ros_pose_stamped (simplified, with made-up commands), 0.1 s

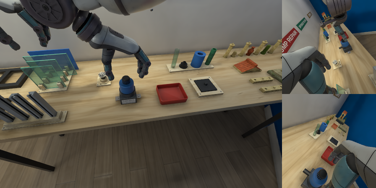R 571 81 1000, 1 0 -100, 32 -95 0, 86, tips 21 5 153, 30 111 155, 6 112 154. L 605 406 1086, 0 0 -100, -42 91 0, 61, tips 21 -17 153, 30 -99 155, 6 -99 154. Camera 245 5 1265, 65 4 -75, 7 -100 0
right_pose: {position: {x: 0.5706, y: 0.0815, z: 0.9996}, orientation: {x: 0.987, y: 0.162, z: 0.003, w: 0.001}}
right_gripper: {position: 0.0860}
right_thumb: {thumb_x: 0.0215, thumb_y: 0.0051, thumb_z: 0.1535}
right_index: {index_x: 0.0298, index_y: 0.1111, index_z: 0.1546}
right_middle: {middle_x: 0.0058, middle_y: 0.1118, middle_z: 0.1545}
left_pose: {position: {x: 0.6045, y: 0.4064, z: 1.0862}, orientation: {x: 0.213, y: -0.977, z: -0.001, w: 0.002}}
left_gripper: {position: 0.0613}
left_thumb: {thumb_x: 0.0212, thumb_y: -0.0171, thumb_z: 0.1531}
left_index: {index_x: 0.0298, index_y: -0.0987, index_z: 0.1546}
left_middle: {middle_x: 0.0059, middle_y: -0.0989, middle_z: 0.1544}

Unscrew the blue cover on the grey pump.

right_pose: {position: {x: 0.5719, y: 0.0827, z: 0.9968}, orientation: {x: 0.987, y: 0.162, z: 0.002, w: 0.001}}
right_gripper: {position: 0.0854}
right_thumb: {thumb_x: 0.0215, thumb_y: 0.0050, thumb_z: 0.1534}
right_index: {index_x: 0.0298, index_y: 0.1101, index_z: 0.1546}
right_middle: {middle_x: 0.0058, middle_y: 0.1108, middle_z: 0.1545}
left_pose: {position: {x: 0.6046, y: 0.4065, z: 1.0858}, orientation: {x: 0.213, y: -0.977, z: -0.001, w: 0.002}}
left_gripper: {position: 0.0615}
left_thumb: {thumb_x: 0.0218, thumb_y: -0.0163, thumb_z: 0.1532}
left_index: {index_x: 0.0297, index_y: -0.0989, index_z: 0.1546}
left_middle: {middle_x: 0.0060, middle_y: -0.0991, middle_z: 0.1545}
